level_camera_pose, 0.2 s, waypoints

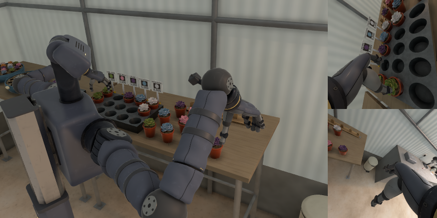R 183 486 701, 0 100 0, 80 0 59, 96, tips 15 -12 123, 21 106 124, 4 106 125, -13 107 122, -28 104 102. L -421 732 1580, -3 96 28, -99 0 -11, 83, tips 15 3 124, 24 -96 126, 6 -96 125, -10 -40 65, -21 -40 59. Base. Camera 875, -3 49 87, 100 6 0
R546622425500600500580500559096t500500500i500500500m500500500r500500500l500500500 L395683645497596528401500489083t500500500i500500500m500500500r500500500l500500500 B500500500

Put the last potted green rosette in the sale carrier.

L404683636498596527400500495083i500499500m500499500l500500501
